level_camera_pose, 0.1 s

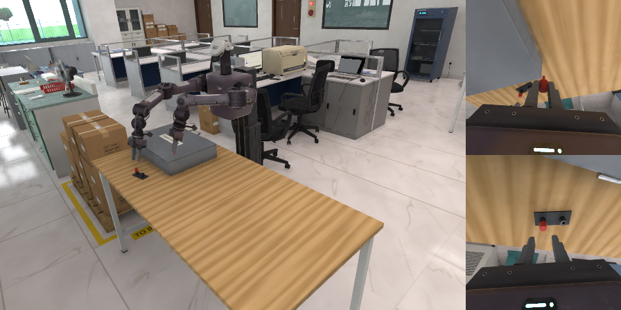R -612 770 1568, -19 94 -28, 84 0 -54, 32. L -369 699 1521, -33 94 -8, 26 1 -97, 16. Base. Camera 1674, -2 44 90, 100 5 0
R347693642481594472584500446032 L408675630467594492526501403016 B500500500

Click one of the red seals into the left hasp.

R345699639481594472584500446032 L413675633467594492526501403000
